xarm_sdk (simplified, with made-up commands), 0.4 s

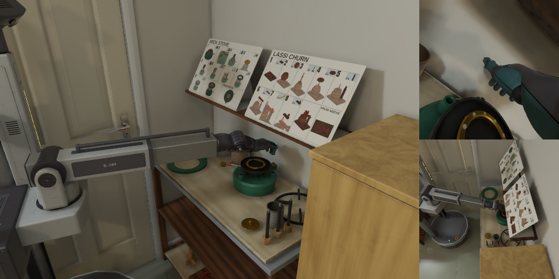R 934 39 134, 37 11 -92, 88 28 39, 0, tips 64 96 79, 23 80 109, 5 83 115, -13 77 110, -31 69 95. Base. Camera 290 -1097 845, 28 86 -43, 95 -33 -3
arm.set_servo_cartesian([934.2, 39.2, 133.5, 157.3, 0.5, 107.2])
arm.set_gripper_position(0)
arm.move_thumb(64.5, 95.9, 79.4)
arm.move_index(22.9, 79.6, 108.6)
arm.move_middle(4.6, 82.6, 114.7)
arm.move_ring(-12.8, 76.9, 109.7)
arm.move_little(-31.3, 69.1, 95.2)
base.move(0.0, 0.0, 0.0)

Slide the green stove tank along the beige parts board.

arm.set_servo_cartesian([928.8, 36.1, 119.6, 157.6, 0.5, 107.2])
arm.move_thumb(64.8, 95.9, 79.4)
arm.move_index(22.8, 79.3, 108.8)
arm.move_middle(4.6, 83.2, 114.6)
arm.move_ring(-12.9, 77.5, 109.7)
arm.move_little(-31.2, 68.9, 94.7)
base.move(0.1, 0.0, 0.0)
